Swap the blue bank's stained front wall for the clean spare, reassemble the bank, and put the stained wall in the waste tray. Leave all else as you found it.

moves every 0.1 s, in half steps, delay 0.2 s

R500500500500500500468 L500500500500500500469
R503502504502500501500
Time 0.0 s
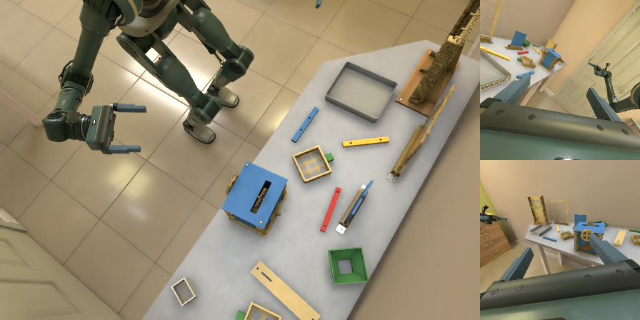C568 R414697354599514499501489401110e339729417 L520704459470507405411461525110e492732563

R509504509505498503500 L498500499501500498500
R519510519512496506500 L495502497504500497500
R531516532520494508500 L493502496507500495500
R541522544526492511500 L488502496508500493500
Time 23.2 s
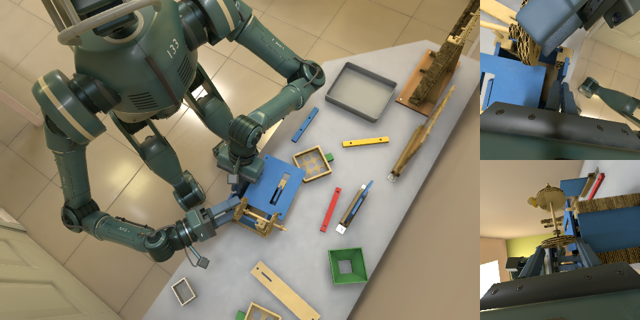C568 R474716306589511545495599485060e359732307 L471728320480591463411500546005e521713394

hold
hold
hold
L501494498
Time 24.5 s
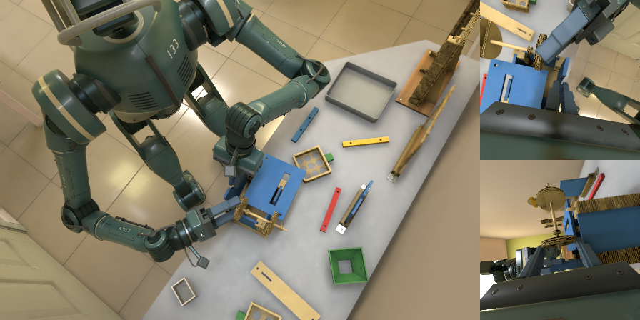C568 R474716306589511545495599485060e359732307 L471713320480591463411499546005e524702388

L504446497e513448489
L504446497e512448490
L504444500e513444493
L510442503e513444497
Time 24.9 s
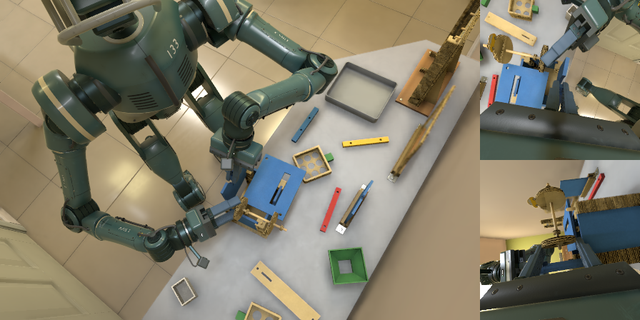C568 R474716306589511545495599485060e359732307 L471702320480591463411499546005e527692385

L520442510e519440512
L529450517e523446525
L549466532501500498500
L566484546499502497500
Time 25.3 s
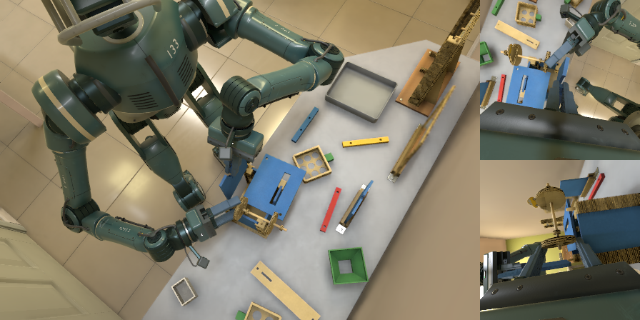C568 R474716306589511545495599485060e359731307 L473690322480590462411500546005e530679387

L581500556498502495500
L589510562497502494500
L593514564497504494500
L593514564498504495500
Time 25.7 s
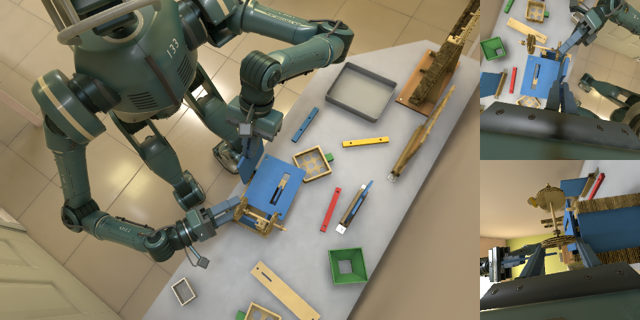C568 R474716306589511545495599485060e359731307 L487686333483590461412503547005e538680404

L593512564498502495500
L593514564498502495500
L593514564497504494500
L593514564497504494500
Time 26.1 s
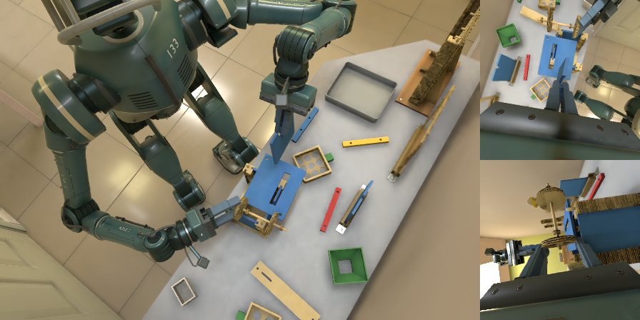C568 R474716306589511545495599485060e359731307 L507689347486590459413508549005e540683428

L593512564499502493500
L593512564499502493500
L595514565497502494500
L595514565497502494500
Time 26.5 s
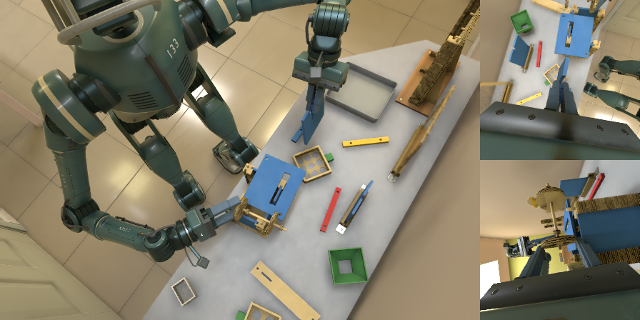C568 R474716306589511545495599485060e359731307 L528691363489590457415514551005e537681451

L593512564497502494500
L593514564497504494500
L593514564497504494500
L593514564498502495500
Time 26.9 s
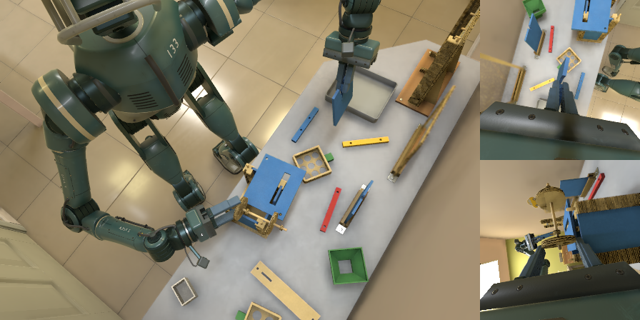C568 R474716306589511545495599485060e359731307 L545694375492589454416519551005e529673468

L587520559498502495500
L578530554498502495500
L566544546498502495500
L553556537
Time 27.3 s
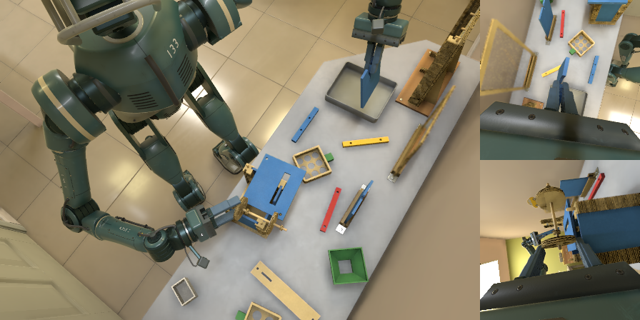C568 R474716306589511545495599485060e359731307 L563697389494588452418523553005e524667474

L538570526
L528576519501500498500
L520570513
L516558508
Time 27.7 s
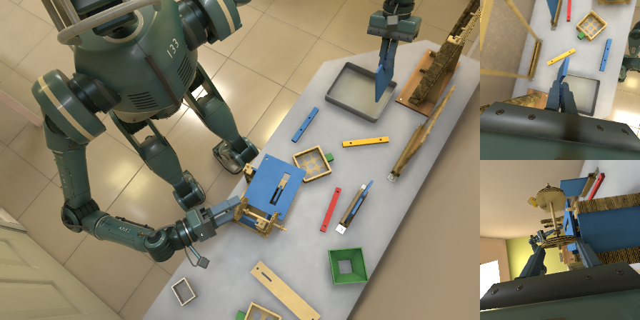C568 R474716306589511545495599485060e359731307 L573709396496587452419525553005e523666476

L511540506
L506524501
L504512500
hold
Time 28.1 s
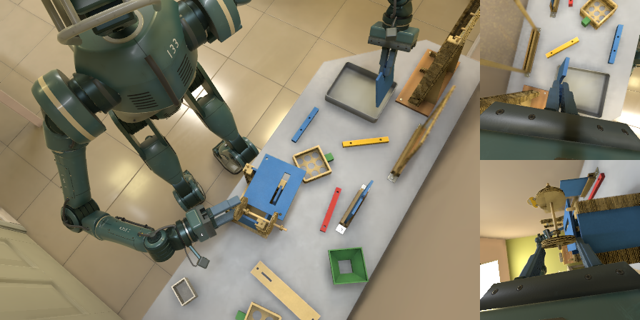C568 R474716306589511545495599485060e359731307 L576720398496587452419526553005e523666475

hold
hold
L502506496
L504514497
L504526497
